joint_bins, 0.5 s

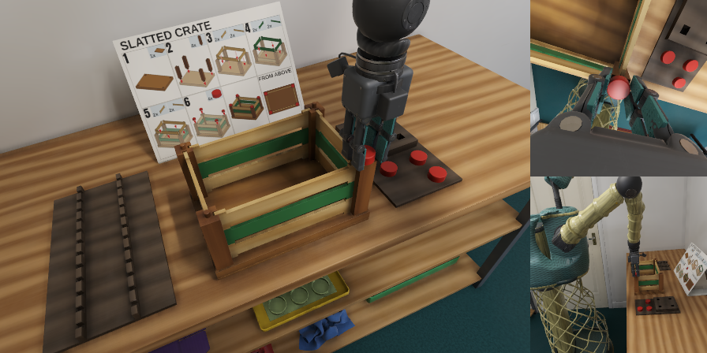R joints 132 33 26 136 92 40 -86, 505 -184 979, 0 1 -100, -21 -98 -1, 32. Torso joints 753. Base. Camera 231 170 1361, 61 -35 -71, -57 -82 -9

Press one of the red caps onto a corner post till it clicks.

129 128 128 128 130 129 127 0 129 128 128 128
